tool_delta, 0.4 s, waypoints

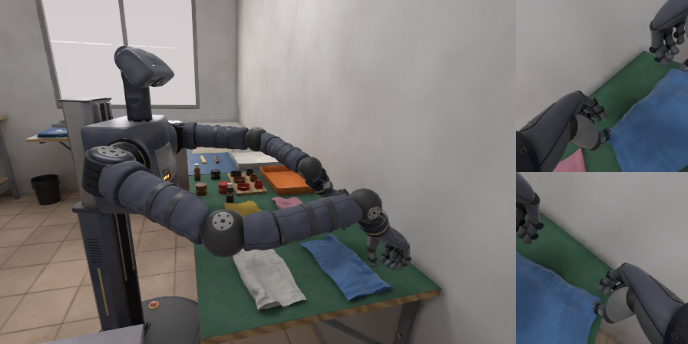R 335 449 602, 0 100 5, 94 -2 34, 20, tips 15 31 124, 21 64 125, 4 66 125, -12 67 122, -28 69 109. L 274 448 780, 2 100 -4, -99 1 -17, 19, tips 15 -33 123, 21 -66 125, 4 -68 125, -12 -67 122, -27 -69 109. Base. Camera 522, 1 33 95, 100 -3 0

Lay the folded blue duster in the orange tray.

R496503527500499500502t500498500i500501500m500500500l500499500 L503498527500500500502t500504501i500501500m500502500r500500500l500501500 B500500500
